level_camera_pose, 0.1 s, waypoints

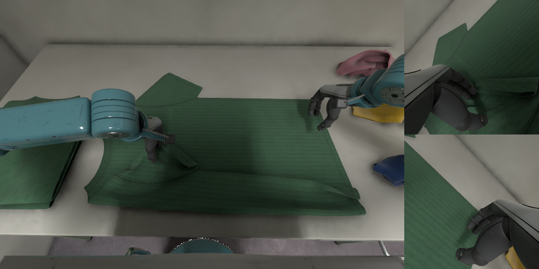R 321 416 320, 0 99 -12, 1 12 99, 42, tips 15 18 124, 21 75 125, 4 75 125. L -125 454 241, -1 97 -26, -2 -26 -97, 42, tips 15 -18 124, 21 -75 125, 4 -75 125. Base. Head 0 57. Camera 1292, 0 84 54, 100 0 0
R580604330500599488501512599042t500500500i500500500m500500500 L469614310499597474498474403042t500500500i500500500m500500500 B500500500 E500500

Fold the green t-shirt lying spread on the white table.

R584605336500599485501515599042i500501500m500501500 L466614320499597476498476403043i500499500 E500498
